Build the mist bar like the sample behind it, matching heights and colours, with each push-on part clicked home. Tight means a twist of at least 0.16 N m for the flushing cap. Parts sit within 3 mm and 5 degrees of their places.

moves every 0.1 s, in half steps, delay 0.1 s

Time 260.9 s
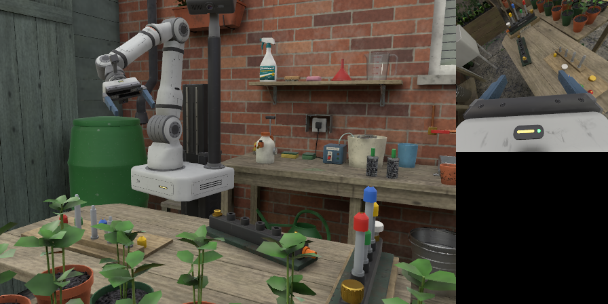C510 R426512539554559440419518445110e443436641

hold
R495500497
R486502492
R466506480498508502500
R443510468500518508500
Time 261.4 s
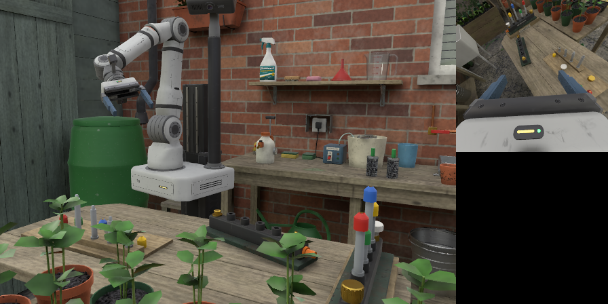C510 R423512537553559439418518446110e442436639

R425514459498528513500
R414514455499532516500
R410516454499534518500
R408516452500534520500
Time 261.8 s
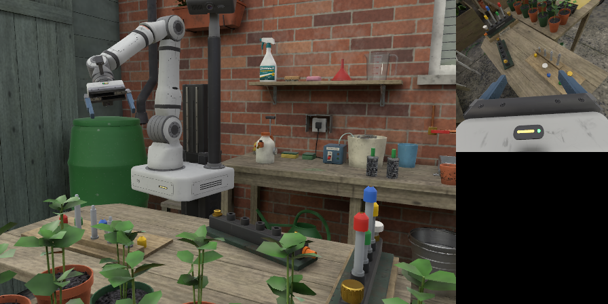C510 R407515528533563429407509464110e438435634

R416514457499528516500
R432512464498520513500
R450508475499512506500
R468506484
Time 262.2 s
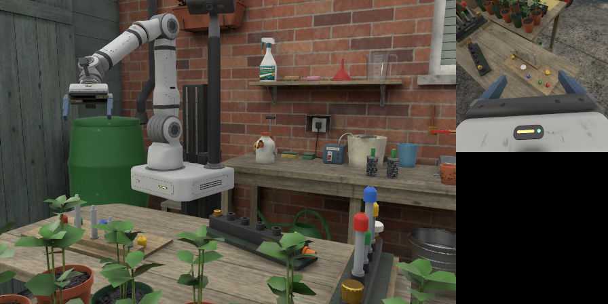C510 R392517521517564425402500478110e433435628

R482502491
R493500495
R498500498
hold
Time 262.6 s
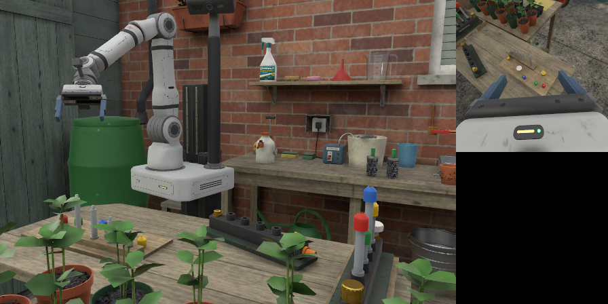C510 R390518519516564425402500479110e432435626

hold
hold
hold
R499508494
R497518486502500502494
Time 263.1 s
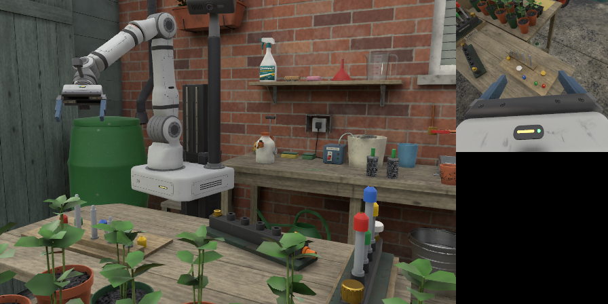C510 R390518519516564425402500479110e431435625

R497538472509498504500
R495554462517496505485
R493570452526492507500
R490578449532490510489
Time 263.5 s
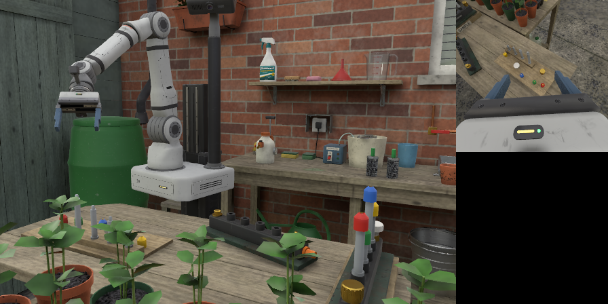C510 R389528512516573433403499476093e424436615

R491578451537490513500
R489574455537490513490
R490570459537490513500
R488570459535490512490
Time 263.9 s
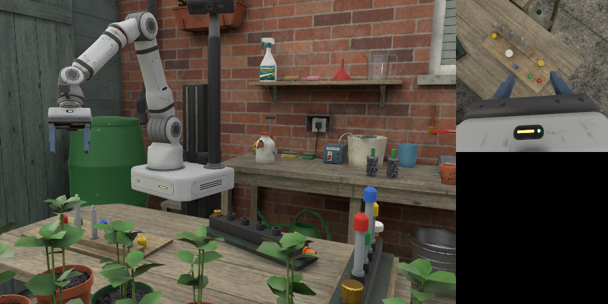C510 R387544502513588455405498469075e416441597

R490568459535490514500
R490568459537492513489
R490570457537492513500
R487574454535490514492
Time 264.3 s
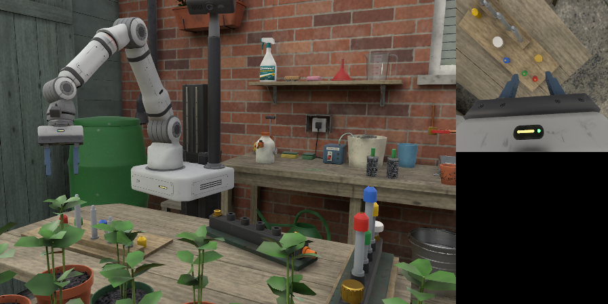C510 R385558494507598480407499462055e412451577

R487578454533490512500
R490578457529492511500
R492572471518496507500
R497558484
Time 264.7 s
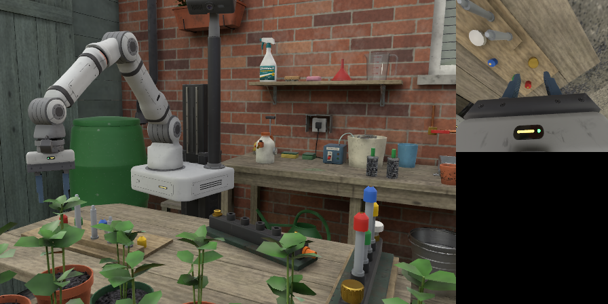C510 R383574485500600500410500457048e409465559

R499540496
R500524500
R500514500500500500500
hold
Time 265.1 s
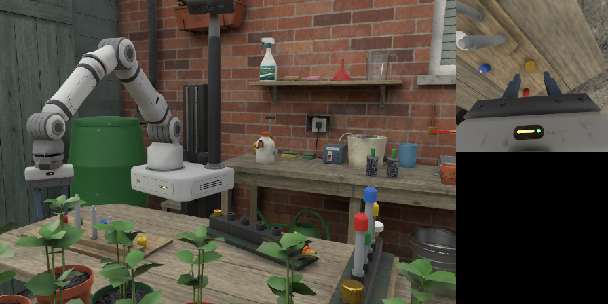C510 R382580484500600500410500457048e408469556

R500500500
hold
hold
R503498495493492495500
R508498490486484488500
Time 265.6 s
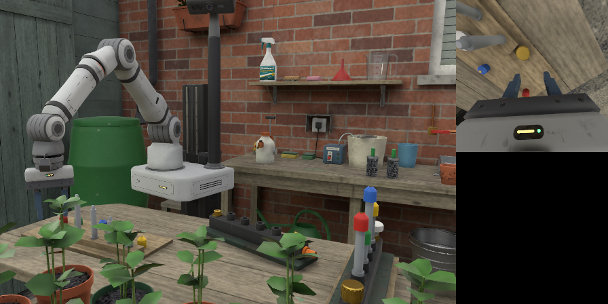C510 R383580484501600499410500456048e408468557

R510498488480478481500
R510498488480478479500
R510496488478478480500
R510496488478478480500
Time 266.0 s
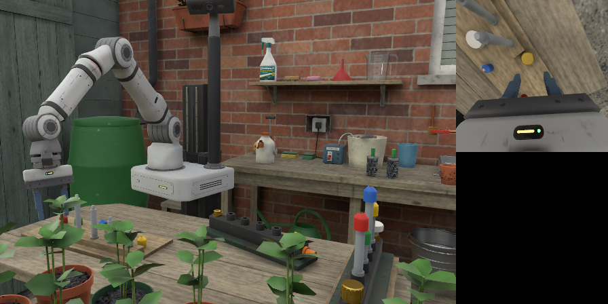C510 R385580481515598486419504442048e405467559

R510496490478476480500
R510498490478476480500
R510496490478476480500
R511494492478478480500
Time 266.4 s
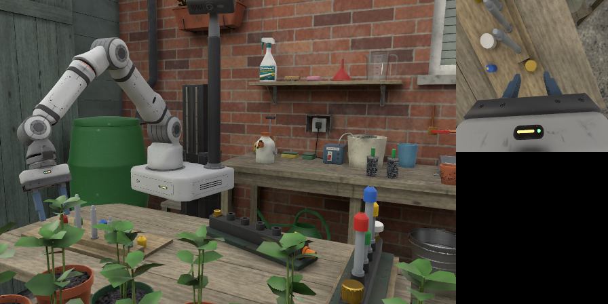C510 R387579479531592475430505429048e401468560

R510492490478478480500
R510494490478478482500
R510494490478476482500
R511494492480478481500
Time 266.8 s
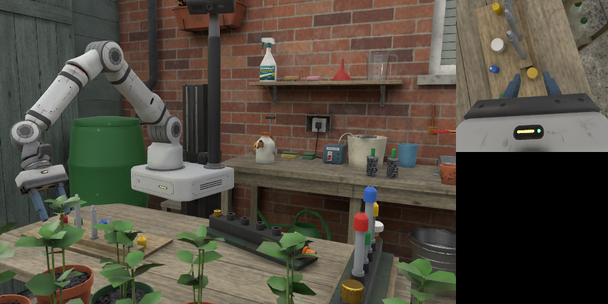C510 R389578477547582469443502418048e396471559

R507494495487484486500
R506498497493492493500
hold
hold
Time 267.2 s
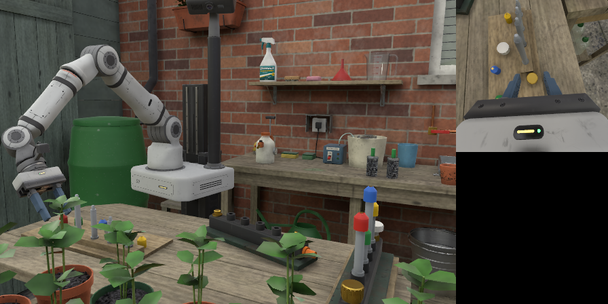C510 R390577476555577467449499414048e394474558

hold
R502508500
R506520497
R509536496502500498500
R511546496
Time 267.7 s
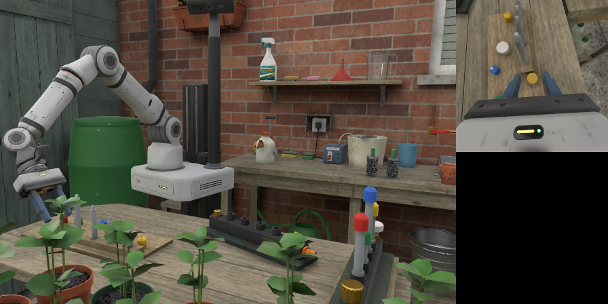C510 R391580476555577467449499414048e394476557

R512544498
R508536499
R504524499
R502516500
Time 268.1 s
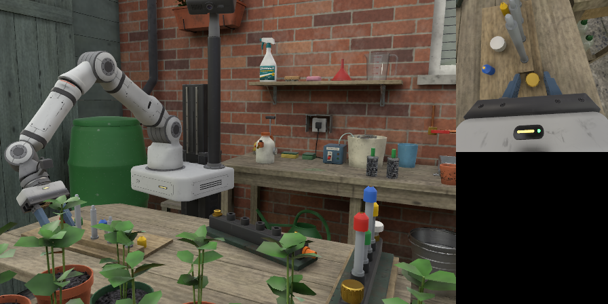C510 R392588476556577468449501414048e393480554

R500508500
hold
hold
R500498500500500500460
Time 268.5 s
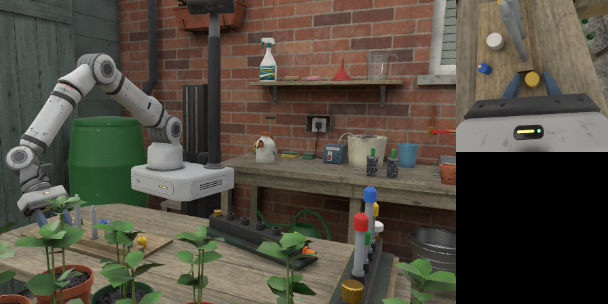C510 R392590475556577468449500414048e393481553

R500498500500500500460
R500500500500500500460
R500500500500500500460
R500500500500500500467
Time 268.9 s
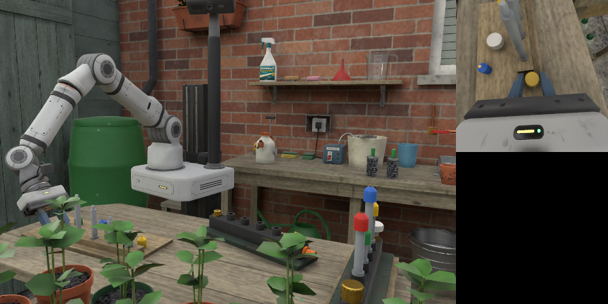C510 R392590475556577468449501414030e393481553

hold
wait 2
R500488500
R502476502
R505460505
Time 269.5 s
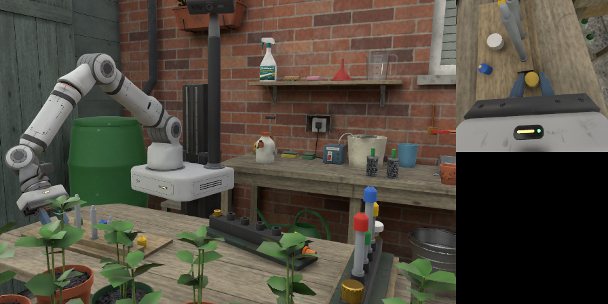C510 R392588475556577468449501414030e393480554

R511450514
R526452532500504500500
R546460550500506500500
R570470556500506500500
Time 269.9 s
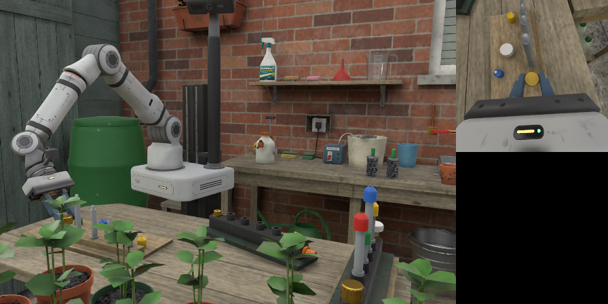C510 R398579481555577466447500415030e397470560

R585474549500506500500
R600478536
R608476524500504500500
R614476511500504500500
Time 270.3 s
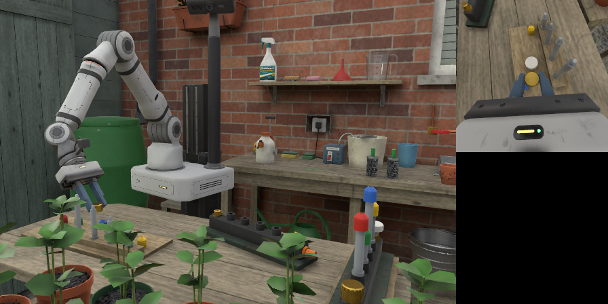C510 R417574489553577464444500417030e409459566

R615474505500506500500
R614474501500506500500
R614474499500506498500
R613476497500506498500
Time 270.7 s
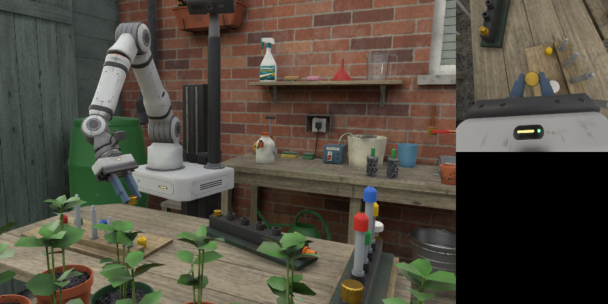C510 R440569489552577462441500420030e422453570

R613476497500506500500
R614474499500506500500
R614472501
R612472499500504500500
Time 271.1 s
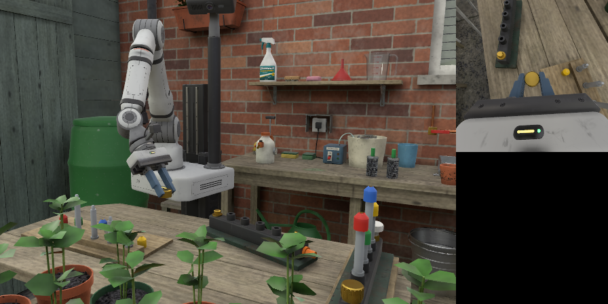C510 R464564489550576460437500422030e434450574

R612474499
R610476500
R602482501
R586492502500498498500
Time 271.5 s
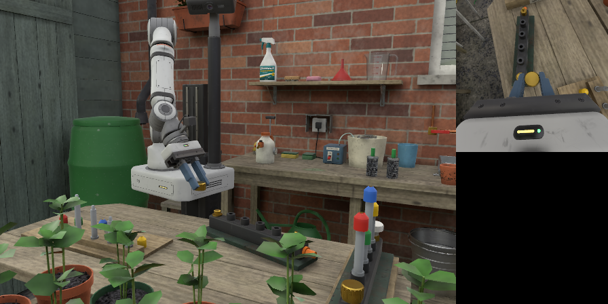C510 R486560489550577459436500423030e444449577

R567504501
R539522501
R518534501
R504534501
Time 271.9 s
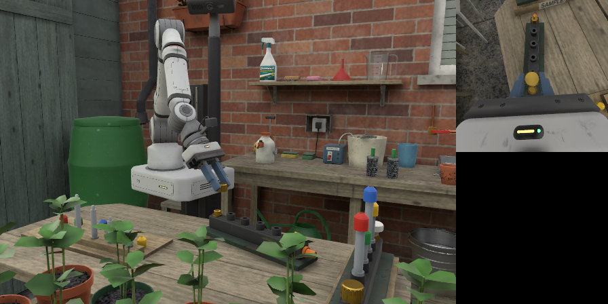C510 R496563489551576460437501422030e449451575

R500526500
R500514500
R500506500
hold
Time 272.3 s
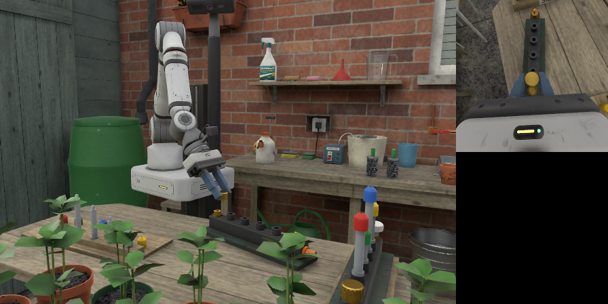C510 R496567489551576460437501422030e449453572

hold
hold
R490510512500500502500
R480522522
R480528522
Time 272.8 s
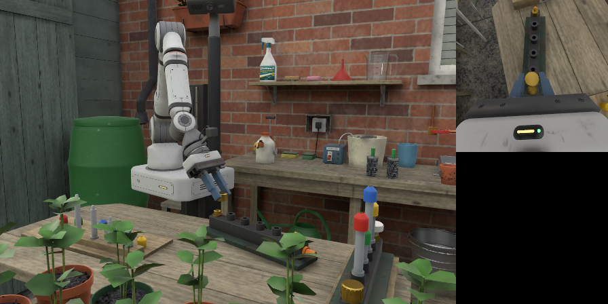C510 R494569491550577460437500422030e449453572

R487528515
R495526507
R498524502
R500522500
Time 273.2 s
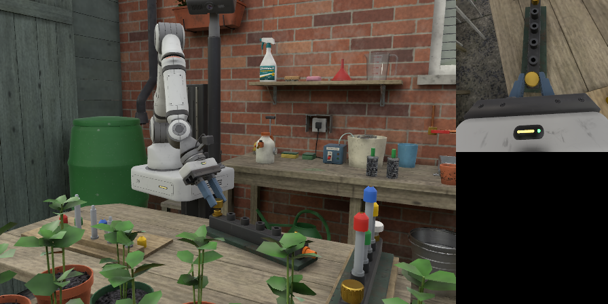C510 R492574493550577460437500422030e449454570

R500522500
R500514500
R498506502
hold
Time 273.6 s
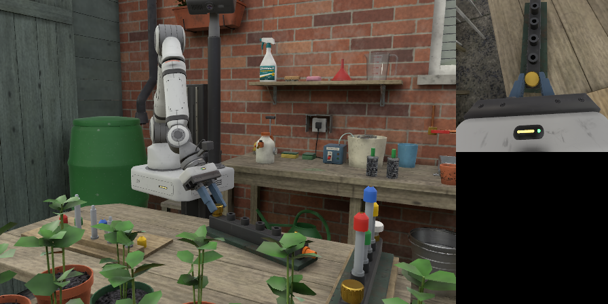C510 R492577493550576460437500422030e449456568

hold
R498502502500500500514
R500500500
R500498500
hold
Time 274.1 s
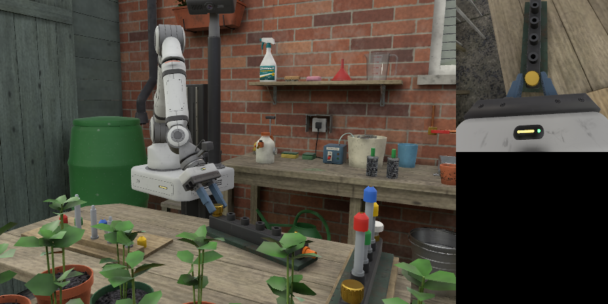C510 R492577493550577460437500422044e449456568

hold
hold
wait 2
R500500502508492509500
R500502502514484518500
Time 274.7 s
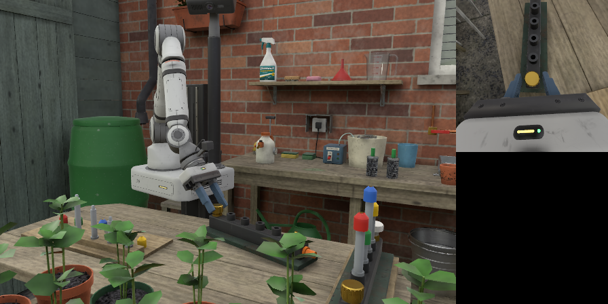C510 R492577493550577460437500422044e450456568

R500500500517480525500
R498502502517480527500
R498502502517480527500
R496502503516480530500
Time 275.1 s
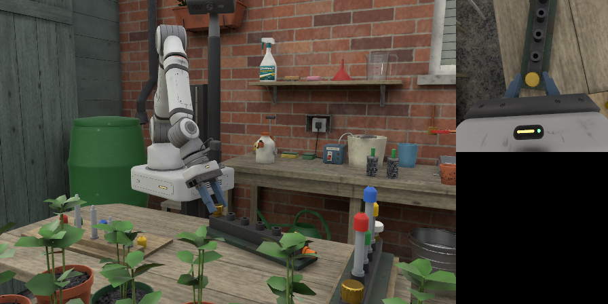C510 R492577494540588476449500414044e452457567

R496502501516480530500
R496500503514478530500
R496502503514478532500
R496502501512480532500
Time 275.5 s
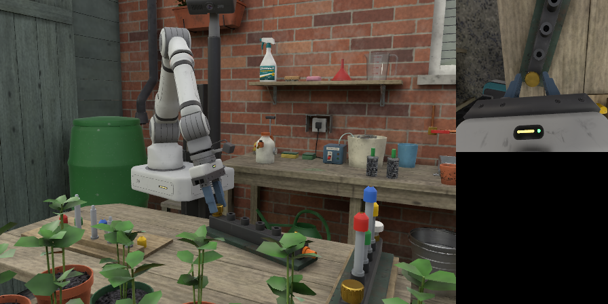C510 R492578494524597490462500408044e456460565

R498502500510480533500
R496500501510478531500
R498498500506456523500
R498500500502422512500
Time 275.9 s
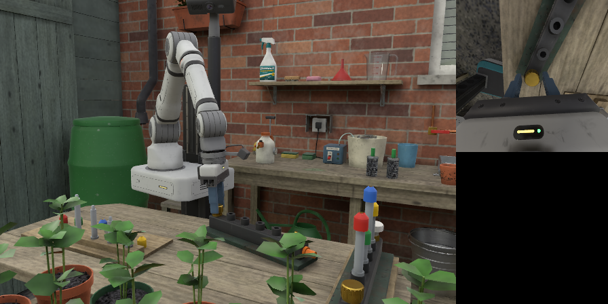C510 R491578494503600500476500403044e461464563

R498500502500398502500
R500500502500388500500
R500498500500388498500
R500500500500386498500
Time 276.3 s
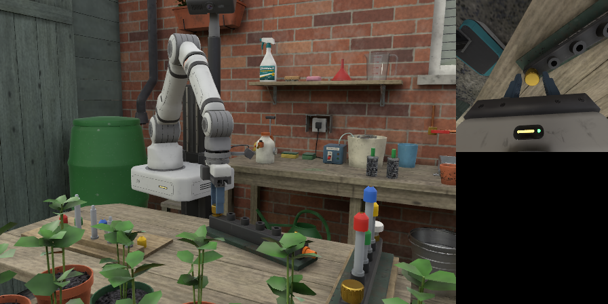C510 R491578494499600500545500411044e462464563

R500500500502388498500
R500500500502388500500
R500500500500388500500
R500498500500386498500
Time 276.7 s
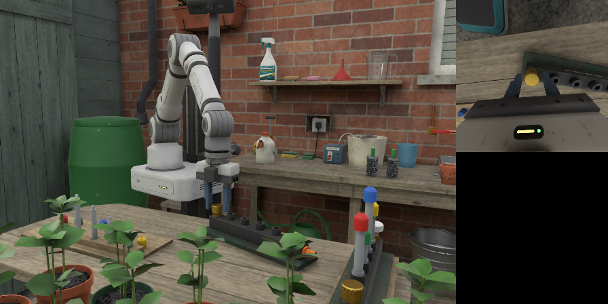C510 R491578494499600500595501469044e462464563

R500498500502386498500
R500500500502386500500
R500502500500388500500
R500500500500388498500
